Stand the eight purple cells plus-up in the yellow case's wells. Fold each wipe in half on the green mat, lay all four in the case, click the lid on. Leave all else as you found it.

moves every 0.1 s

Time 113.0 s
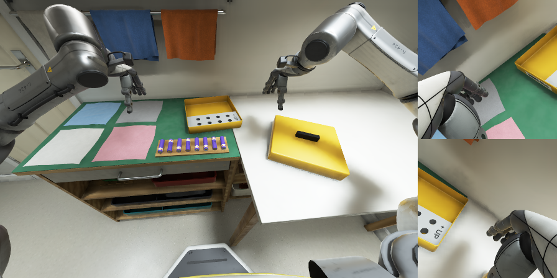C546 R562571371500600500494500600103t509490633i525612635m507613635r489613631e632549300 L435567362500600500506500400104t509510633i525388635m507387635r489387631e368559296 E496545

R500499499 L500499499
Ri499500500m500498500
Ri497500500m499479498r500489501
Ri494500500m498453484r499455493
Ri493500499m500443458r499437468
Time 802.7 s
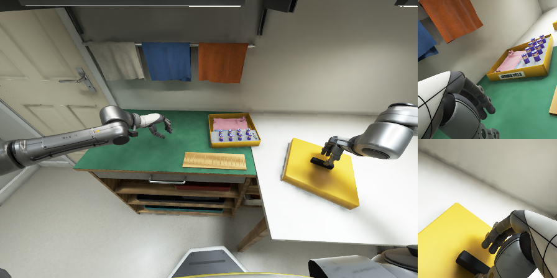C546 R622619334500600500549500587041t514523634i525580635m507580635r489580631e649524248 L447620374526596514437528427023t515469635i525430636m506429635r489429632e360567283 E496545

R499512498t500501500i500497500m500498500
R499510499t500501500r500498500
R500508499t500506499i500496500m500497500r500497500
R500508499t500500501i500498500m500497500
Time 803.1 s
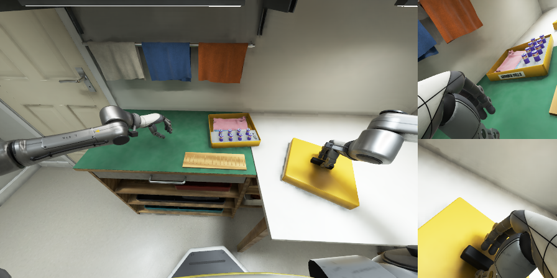C546 R622624334500600500549500587031t515529633i525575635m507577635r489577631e650528249 L447620374526596514437528427023t515469635i525430636m506429635r489429632e360567283 E496545

R499507499t500503500i500497500
R499504499t499495501i500501500
hold
hold
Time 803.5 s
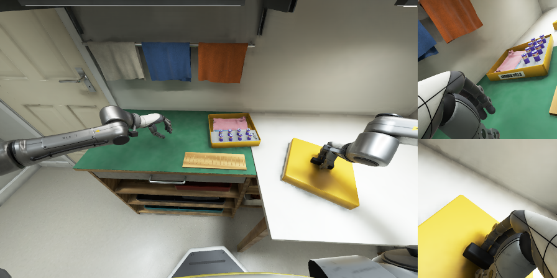C546 R622627334500600500549500587030t515528634i524574635m507575635r489576631e650530250 L447620374526596514437528427023t515469635i525430636m506429635r489429632e360567283 E496545

Rt500501500i500499500m500499500r500498500
Rt501506500i500495500m500495500r500495500
Rt501509500i500492500m500492500r500492500
Rt502510500i500490500m500490500r500490500
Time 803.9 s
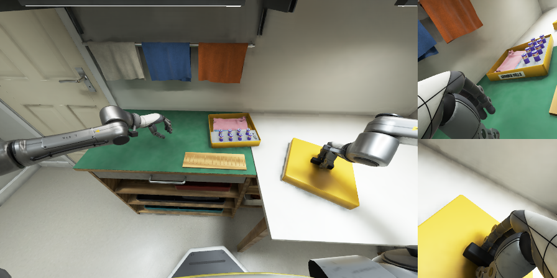C546 R622627334500600500549500587018t516534634i525568635m507568635r489569631e650530250 L447620374526596514437528427023t515469635i525430636m506429635r489429632e360567283 E496545

Rt500503499i500499500m500499500r500494500
Rt501513496i499494498m500497499r500496500
Rt503525490i498488495m499494497r500496499
Rt503531486i498483493m499491496r500494498
Rt503530487
Rt503530487i498483494m500491497
Rt503530487
Rt503530487
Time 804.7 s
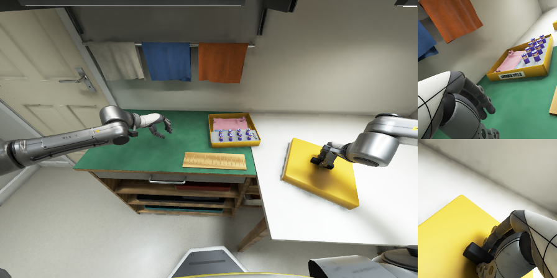C546 R622627334500600500549500587012t516537634i524565635m507566635r489566632e650530250 L447620374526596514437528427023t515469635i525430636m506429635r489429632e360567283 E496545

Rt503530486
Rt503530486
R499495499t503530486r500494498
R499491499t503530487
R499485500500501500500t502530487i499483493m499491496
R497481501t502530487i499482493
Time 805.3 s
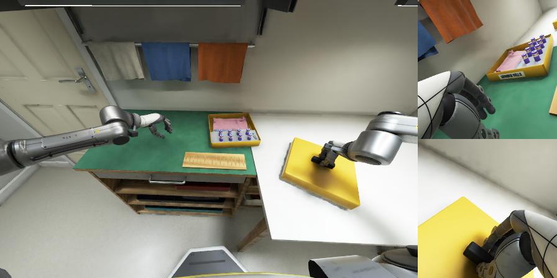C546 R621624334500600500550500587012t516537633i524566635m506566635r489565632e650528249 L446620374526596514437527427023t515469635i525430636m506429635r489429632e359566283 E496545

R495474502500502500500t502530487
R493470503500503500500t502530487
R490469506500504500500t502530487i498483493
R487473509500505500500t502530487r500494498
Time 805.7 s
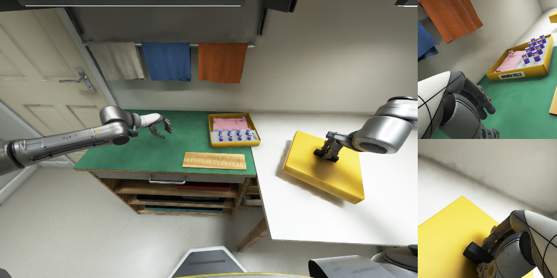C546 R619613336500600500553500585012t516537633i525566635m506566635r489565632e649524249 L447620374526596514437528427023t515469635i525430636m506429635r489429632e360567283 E496545

R490483506t502530487
R496493502t502530487
Rt502530487
Rt502530487
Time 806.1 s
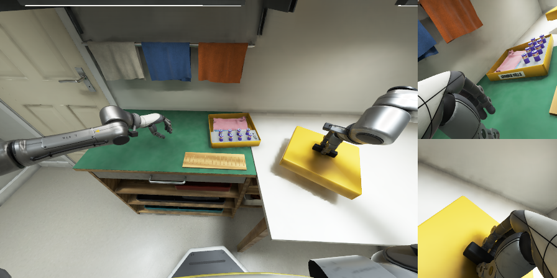C546 R616610338500600500556500583012t516537633i525566635m506566635r488565632e649526250 L447620374526596514437528427023t515469635i525430636m506429635r489429632e360566283 E496545

R499497499t501530487
R494496503501502500500t501530487m500492496
R489495507501504500500t501530487
R483494512500505500500t501530487
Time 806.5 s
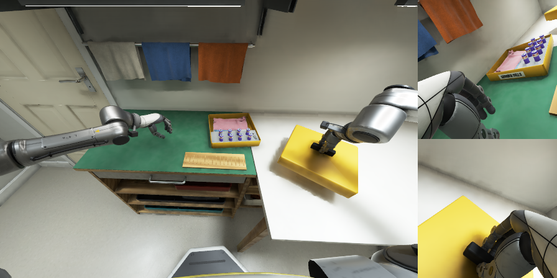C546 R614609340500600501558500582012t516537633i525566635m506566635r488565632e650530252 L447620374526596514437528427023t515469635i525430636m506429635r489429632e360567283 E496545

R478493516500507499500t501530487
R472492520501509499500t501530487
R468491523501510499500t501530487
R465490524501510499500t501529487
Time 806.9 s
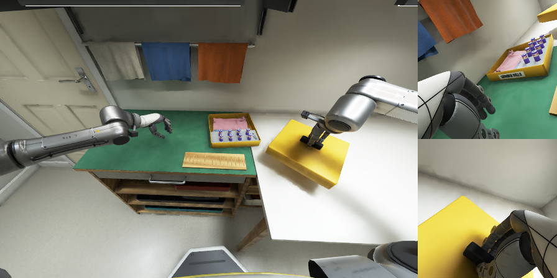C546 R604606348500600501567499574012t516537633i525566635m506566635r488565632e649547267 L447620374526596514437527427023t515469635i525430636m506429635r489429632e360567283 E496545

R464490525500510499500t501529487
R464490525500511500500t501529487
R464492524501511500500t501529487e469512554
R465494524501510499500t500529487e467499551
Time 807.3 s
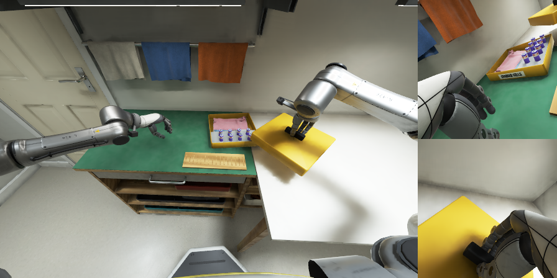C546 R590603358501600501578499563012t516537633i525566635m506566635r488565632e639558289 L447620374526596514437527427023t515469635i525430636m506429635r489429632e360566283 E496545

R465495524501510499500t500529487r500494497e467492547
R465496524500510500500t500529487e465490544
R465497524500510500500t500529487e461489542
R466498524500510500500t500529487r500495498e461488538 Le502500503
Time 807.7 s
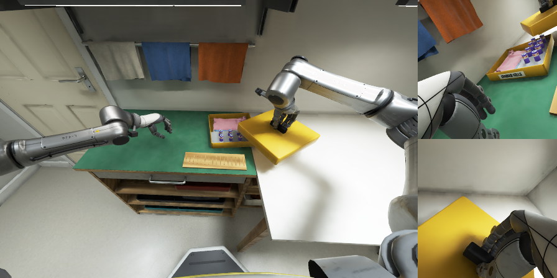C546 R576603369501600501586498551012t516537633i525565635m506565635r488565631e625554307 L447620374526596514437528427023t515469635i525430636m506429635r489429632e360567282 E496545

R466498524501510500500t500529487e460486536
R466498524501510500500t500529487e457484533
R466497524501510500500t500529487e455485531
R466497523501510500500t500529487e453484528
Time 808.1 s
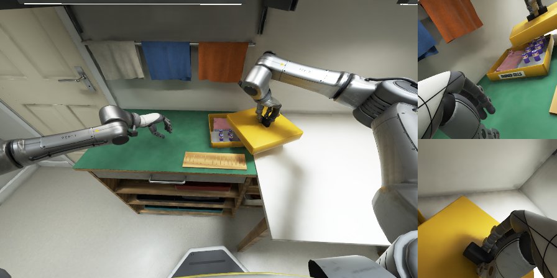C546 R562603380502600501593498537012t516537633i525565635m506565635r488565631e609547321 L447620373526596514437528427023t515469635i525430636m506429635r489429632e360566282 E496545

R466497523501510500500t500529487e450483526
R466498523500509500500t500529487e450486522
R466497524500509500500t499529487e446485520
R467499524501510500500t499529487r501495498e444488517
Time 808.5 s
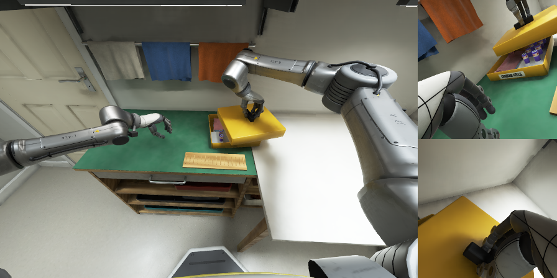C546 R548603390502600500597498523012t516537633i525565635m506565635r488565631e588541330 L447620373526596514437528427023t515469635i525430636m506429635r489429632e360566282 E496545

R468500523501509500500t499529487e444490513
R475501518501507500500t499529487e453495509
R482503512501504500500t499529488e466501505
R489507507501502501500t499529487e477506504
